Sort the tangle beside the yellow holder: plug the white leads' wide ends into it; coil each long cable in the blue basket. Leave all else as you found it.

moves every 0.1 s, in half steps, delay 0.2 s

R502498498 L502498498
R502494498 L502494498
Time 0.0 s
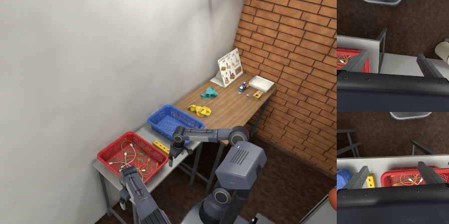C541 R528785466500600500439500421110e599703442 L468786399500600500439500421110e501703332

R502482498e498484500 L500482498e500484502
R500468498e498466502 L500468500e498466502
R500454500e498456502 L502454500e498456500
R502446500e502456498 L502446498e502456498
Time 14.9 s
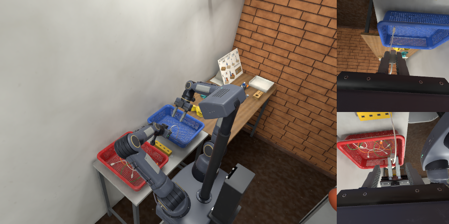C541 R527753523464583457576500435056e599678493 L517772511548567557424500565014e465694414

hold
hold
L500500496
hold
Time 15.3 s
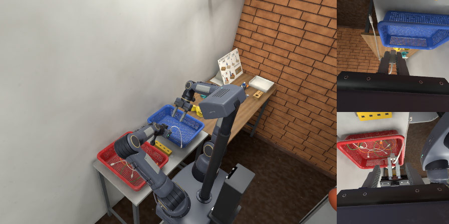C541 R527753523464583457576500435056e599678493 L517772511548567557424500565014e465695414

L502500498
hold
hold
hold
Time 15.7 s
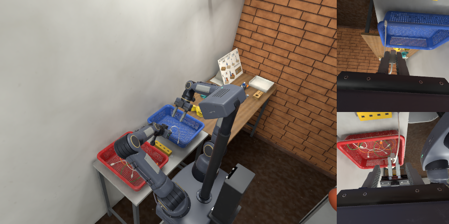C541 R527753523464583457576500435056e599678493 L517772511548567557424500565014e465695414

hold
hold
hold
hold
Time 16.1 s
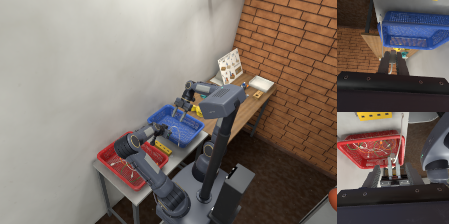C541 R527753523464583457576500435056e599678493 L517772511548567557424500565014e465695414

hold
hold
hold
hold
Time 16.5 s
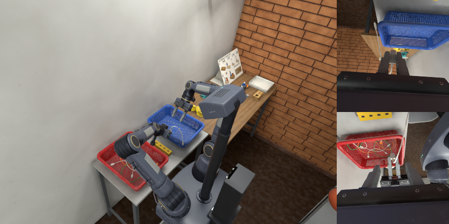C541 R527753523464583457576500435056e599678493 L517772511548567557424500565014e465695414

hold
hold
hold
hold
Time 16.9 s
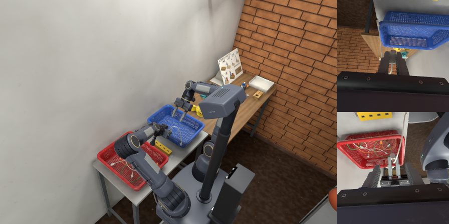C541 R527753523464583457576500435056e599678493 L517772511548567557424500565014e465695414

hold
hold
hold
hold
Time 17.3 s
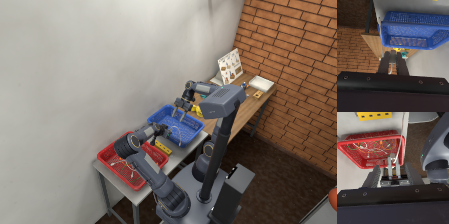C541 R527753523464583457576500435056e599678493 L517772511548567557424500565014e465695414

hold
hold
hold
hold
